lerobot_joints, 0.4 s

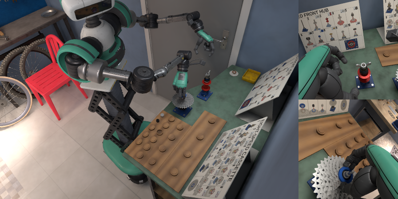R joints 76 -1 -96 68 64 -116 159, 448 -4 144, 2 -3 -100, 0 -100 3, 33, tips 11 22 124, 24 69 125, 6 71 125, -10 43 56, -22 42 51. L joints 37 52 -26 101 73 -67 23, 525 214 271, -8 -42 -90, -98 19 -1, 40, tips 15 -9 117, 15 -85 118, 6 -43 75, -9 -40 66, -21 -39 60. Torso joints 401. Base. Camera 567 -792 995, -26 62 -74, 95 28 -10
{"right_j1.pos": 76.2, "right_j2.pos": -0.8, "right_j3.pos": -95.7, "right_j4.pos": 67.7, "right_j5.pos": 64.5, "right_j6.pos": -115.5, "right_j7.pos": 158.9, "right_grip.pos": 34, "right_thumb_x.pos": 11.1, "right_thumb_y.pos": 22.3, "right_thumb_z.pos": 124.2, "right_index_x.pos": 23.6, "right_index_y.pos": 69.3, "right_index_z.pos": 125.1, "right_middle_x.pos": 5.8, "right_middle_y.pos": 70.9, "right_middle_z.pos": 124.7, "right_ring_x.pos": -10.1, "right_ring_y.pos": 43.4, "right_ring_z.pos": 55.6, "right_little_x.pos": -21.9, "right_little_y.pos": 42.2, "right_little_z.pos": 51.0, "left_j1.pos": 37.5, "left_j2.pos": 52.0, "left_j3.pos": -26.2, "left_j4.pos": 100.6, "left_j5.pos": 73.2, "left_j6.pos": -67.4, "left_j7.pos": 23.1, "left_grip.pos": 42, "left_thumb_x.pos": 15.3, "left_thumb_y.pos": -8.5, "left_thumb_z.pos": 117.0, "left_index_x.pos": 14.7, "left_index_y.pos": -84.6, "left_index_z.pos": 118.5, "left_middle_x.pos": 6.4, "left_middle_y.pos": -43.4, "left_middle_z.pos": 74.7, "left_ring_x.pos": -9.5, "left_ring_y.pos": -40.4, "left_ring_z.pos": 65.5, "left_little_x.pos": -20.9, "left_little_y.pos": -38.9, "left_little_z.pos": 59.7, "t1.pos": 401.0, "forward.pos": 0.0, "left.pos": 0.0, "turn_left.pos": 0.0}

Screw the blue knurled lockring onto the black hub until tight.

{"right_j1.pos": 77.7, "right_j2.pos": 2.4, "right_j3.pos": -98.4, "right_j4.pos": 75.6, "right_j5.pos": 60.9, "right_j6.pos": -112.0, "right_j7.pos": 150.9, "right_grip.pos": 40, "right_thumb_x.pos": 10.7, "right_thumb_y.pos": 19.9, "right_thumb_z.pos": 124.0, "right_index_x.pos": 23.7, "right_index_y.pos": 71.5, "right_index_z.pos": 125.0, "right_middle_x.pos": 5.7, "right_middle_y.pos": 74.0, "right_middle_z.pos": 124.7, "right_ring_x.pos": -10.2, "right_ring_y.pos": 43.7, "right_ring_z.pos": 55.4, "right_little_x.pos": -21.2, "right_little_y.pos": 41.4, "right_little_z.pos": 51.6, "left_j1.pos": 37.5, "left_j2.pos": 52.0, "left_j3.pos": -26.2, "left_j4.pos": 100.7, "left_j5.pos": 73.2, "left_j6.pos": -67.4, "left_j7.pos": 23.2, "left_grip.pos": 42, "left_thumb_x.pos": 15.8, "left_thumb_y.pos": -9.0, "left_thumb_z.pos": 117.0, "left_index_x.pos": 15.1, "left_index_y.pos": -84.1, "left_index_z.pos": 118.0, "left_middle_x.pos": 6.4, "left_middle_y.pos": -43.4, "left_middle_z.pos": 74.6, "left_ring_x.pos": -9.5, "left_ring_y.pos": -40.4, "left_ring_z.pos": 64.6, "left_little_x.pos": -20.7, "left_little_y.pos": -38.8, "left_little_z.pos": 59.7, "t1.pos": 401.0, "forward.pos": 0.0, "left.pos": 0.0, "turn_left.pos": 0.0}
